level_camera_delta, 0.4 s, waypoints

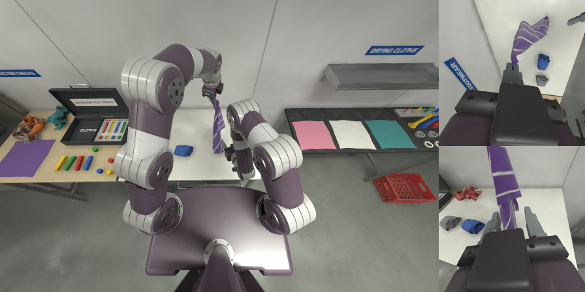R 47 668 417, -30 31 90, 95 -1 32, 53. L -32 488 542, -1 95 30, -36 27 -89, 2. Base. Head 0 60. Camera 1762, 0 87 50, 100 0 0

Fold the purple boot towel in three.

R454492513500526502503 L499503519503498499501 B500500500
